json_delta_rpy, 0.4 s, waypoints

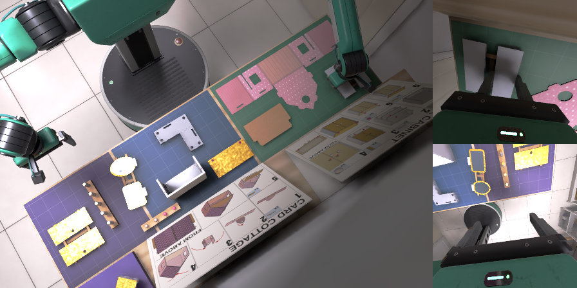R 401 -415 275, 0 0 -100, 0 -100 0, 110. L 638 515 19, -1 17 -98, 0 -98 -17, 47. Base. Camera 804 -130 1288, -17 11 -98, 55 83 0

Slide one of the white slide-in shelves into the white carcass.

{"right": {"position": {"x": -0.1, "y": -0.6, "z": -0.2}, "rotation": {"roll": 0.0, "pitch": -0.1, "yaw": 0.0}}, "left": {"position": {"x": -1.1, "y": -1.7, "z": 6.0}, "rotation": {"roll": 0.1, "pitch": -0.3, "yaw": 1.0}, "grip": 0.33}, "base": {"forward": 0.3, "left": 0.1, "turn_left": 0.0}}
